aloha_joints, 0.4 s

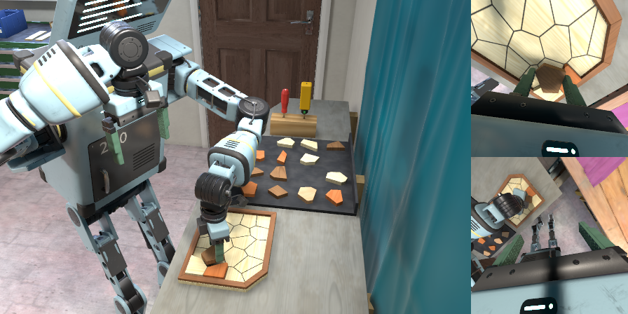R joints 130 35 -77 97 -63 113 -109, 399 -167 447, 0 0 -100, 0 -100 0, 110. L joints 91 8 -94 83 79 -83 133, 447 -24 59, -1 -1 -100, 84 -54 -1, 55. Torso joints 492. Base. Camera 998 -584 877, -54 64 -55, 78 63 -3
[1.587, 0.132, -1.636, 1.447, 1.379, -1.449, 2.330, 0.50, 2.273, 0.612, -1.350, 1.699, -1.094, 1.975, -1.910, 1.00, 0.492, 0.000, 0.000, 0.000]

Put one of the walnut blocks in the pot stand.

[1.576, 0.137, -1.648, 1.452, 1.357, -1.439, 2.334, 0.46, 2.273, 0.612, -1.350, 1.699, -1.094, 1.975, -1.910, 1.00, 0.492, 0.000, 0.000, 0.000]
